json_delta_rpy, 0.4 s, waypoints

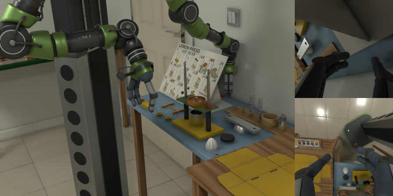R 221 -159 280, 0 0 -100, -91 42 0, 60, tips 0 -39 145, 12 37 146, -12 38 147. L 303 561 70, 13 -48 -87, -19 85 -49, 54, tips 0 75 146, 12 4 138, -12 4 138. Base. Camera 764 -1101 732, -45 81 -37, 88 47 -7

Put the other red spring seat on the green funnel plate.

{"right": {"position": {"x": 0.2, "y": 0.1, "z": 0.0}, "grip": 0.48, "thumb": {"thumb_x": 0.0, "thumb_y": -0.7, "thumb_z": 0.3}, "index": {"index_x": 0.0, "index_y": -0.1, "index_z": 0.0}, "middle": {"middle_x": 0.0, "middle_y": 0.4, "middle_z": 0.0}}, "left": {"position": {"x": -20.5, "y": 22.0, "z": 1.1}, "rotation": {"roll": -0.4, "pitch": -1.0, "yaw": 8.7}, "thumb": {"thumb_x": 0.0, "thumb_y": 0.2, "thumb_z": -0.1}, "index": {"index_x": 0.0, "index_y": -0.1, "index_z": -0.2}, "middle": {"middle_x": 0.0, "middle_y": -0.6, "middle_z": 0.0}}, "base": {"forward": -0.1, "left": 0.0, "turn_left": 0.0}}
